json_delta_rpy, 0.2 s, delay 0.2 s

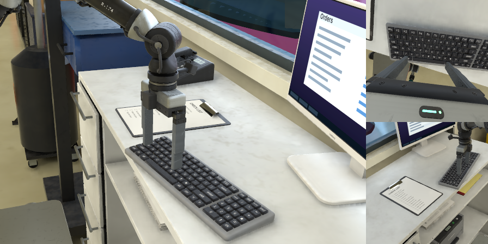R 477 -284 66, 0 0 -100, 18 -98 0, 128. Camera 143 -1201 580, 36 84 -41, 93 -37 3

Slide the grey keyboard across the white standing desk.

{"arm": {"position": {"x": -0.6, "y": -3.6, "z": -9.8}, "rotation": {"roll": -0.5, "pitch": 0.1, "yaw": 0.5}}}
